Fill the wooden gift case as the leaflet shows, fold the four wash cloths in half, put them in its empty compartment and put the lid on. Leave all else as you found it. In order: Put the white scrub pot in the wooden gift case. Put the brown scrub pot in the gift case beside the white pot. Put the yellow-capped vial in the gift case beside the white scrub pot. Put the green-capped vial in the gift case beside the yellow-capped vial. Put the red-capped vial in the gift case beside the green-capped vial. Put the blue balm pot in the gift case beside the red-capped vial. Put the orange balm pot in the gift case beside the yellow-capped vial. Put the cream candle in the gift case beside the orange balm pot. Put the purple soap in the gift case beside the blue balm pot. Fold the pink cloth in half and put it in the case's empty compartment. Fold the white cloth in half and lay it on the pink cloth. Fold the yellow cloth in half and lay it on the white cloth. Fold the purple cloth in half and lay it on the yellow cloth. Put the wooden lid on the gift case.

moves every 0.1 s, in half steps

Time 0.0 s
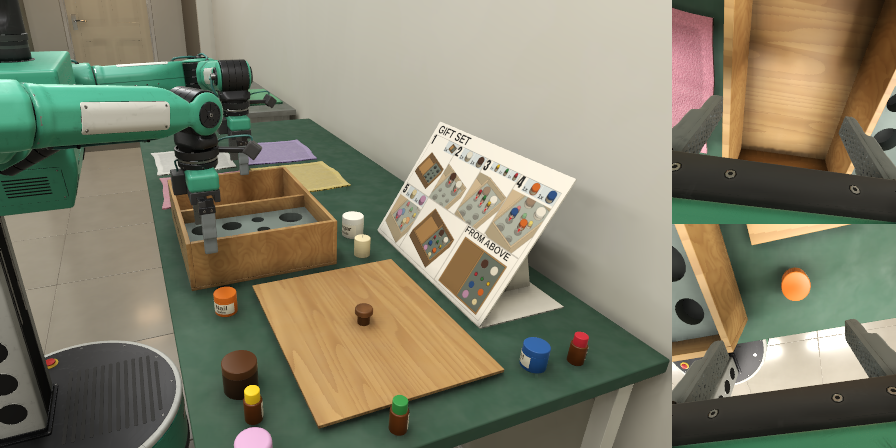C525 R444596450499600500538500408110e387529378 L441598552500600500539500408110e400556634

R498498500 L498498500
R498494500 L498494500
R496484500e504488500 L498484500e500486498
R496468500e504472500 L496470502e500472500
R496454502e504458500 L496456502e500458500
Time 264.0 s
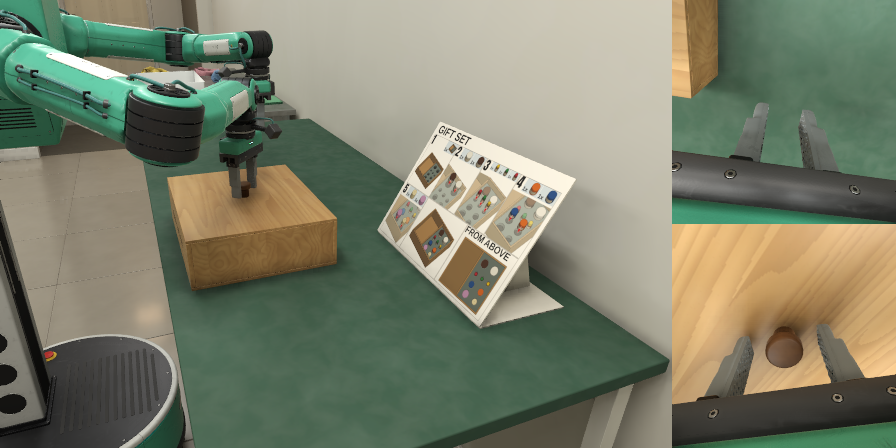C525 R449602521500600499467499406060e440542430 L447586604500600500461500592029e376541664

hold
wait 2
R496486500500500500503 L492496503500500500504
R496472502500500500510 L488494505500500500509
R496452502 L483490510
R498436500500500498508 L479488510500500500508
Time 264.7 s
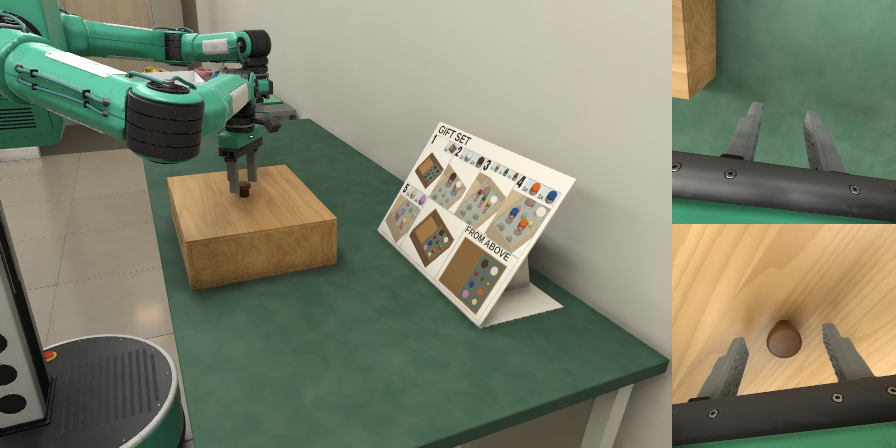C525 R448597521500600499467499406070e440540430 L445585605500600500461500592038e375540665

R499424492 L477486512
R500418482500500500505 L475486512500500500507
R502430460 L475486512
R509446439500500500503 L475486514500500500507
R511468423 L475484512
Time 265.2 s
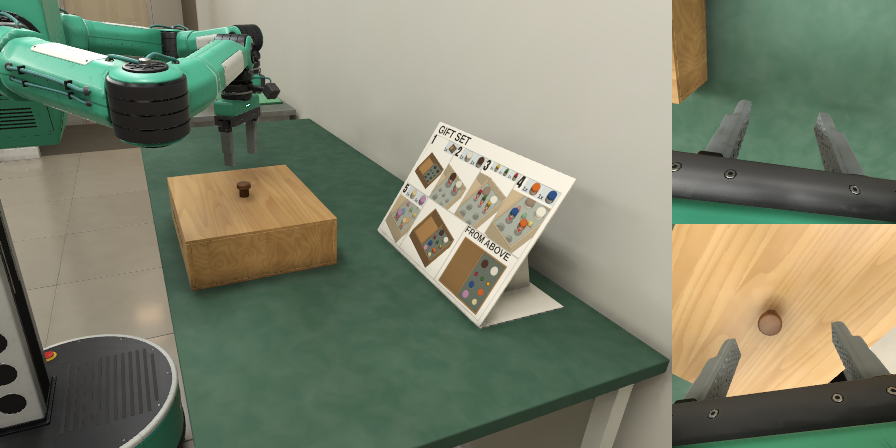C525 R450580514501600500467500406086e436533422 L439582609500600500461500592060e370539670

R511482417500500500504 L475484512500500500508
R513490415 L475486512
R513490415498500500503 L473486514500500500507
R513490415 L473486514
R513490415498500500504 L473486514500500500507
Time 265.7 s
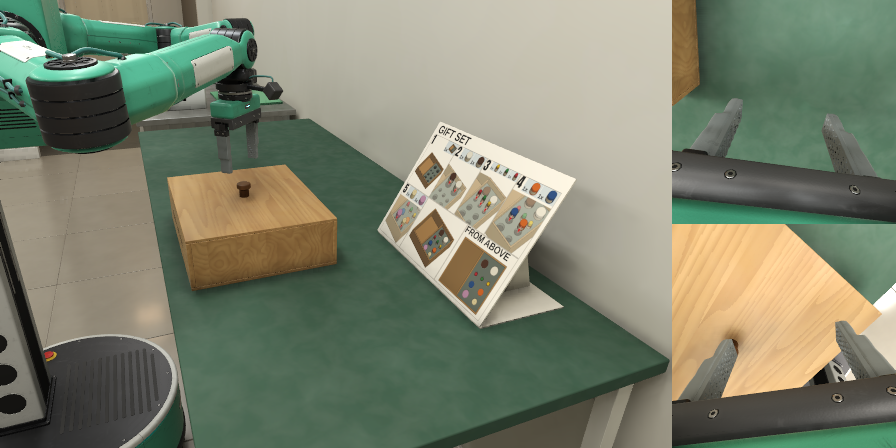C525 R453577492500600499467500405093e422530405 L433578612500600500461500592075e365538674

R512490413 L475486514
R512490413500502500503 L475484512500500500507
R511490415 L475484512
R511490415498500500504 L473486514500500500508
R513490415 L473488514
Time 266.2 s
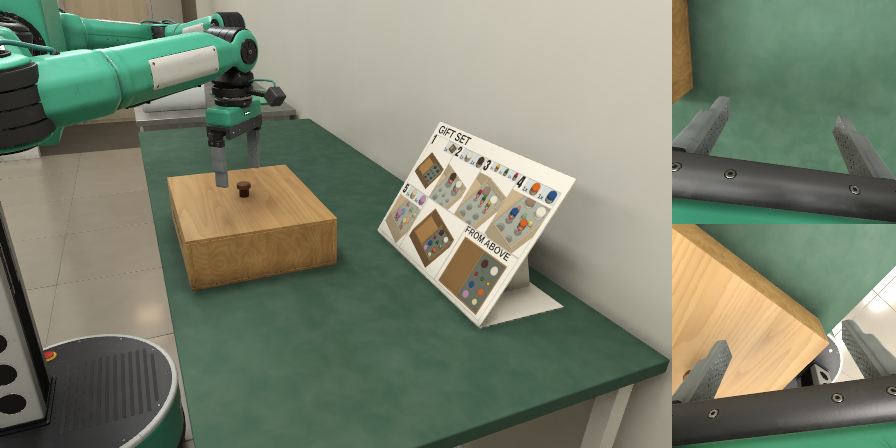C525 R457575469500600500467500406104e405526392 L427575615501600500461500592097e360536678

R513490417500500498503 L475488514500500500506
R511490421500500498500 L477486512
R509490425 L477486514500500500504
R507492437 L479488512
R505494447498500500503 L483492510
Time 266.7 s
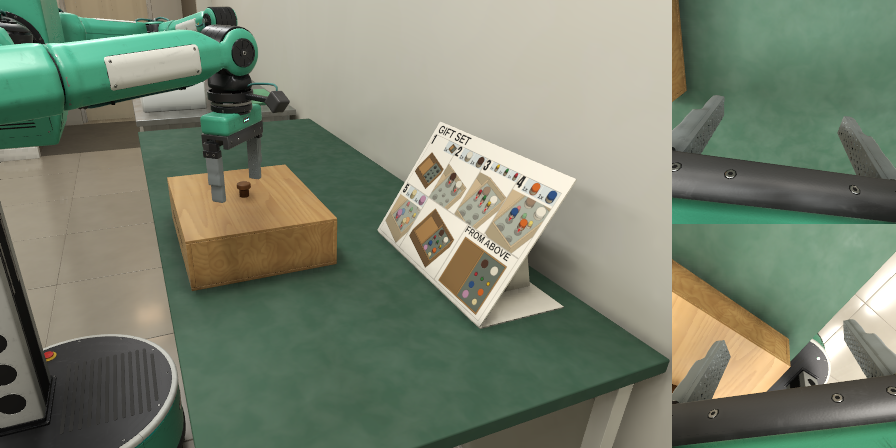C525 R460573449500600500467500406107e392524386 L421572618501600500462500592107e355535681

R504494459 L487494507
R502494472 L490494505
R499496484 L492496503
hold
hold
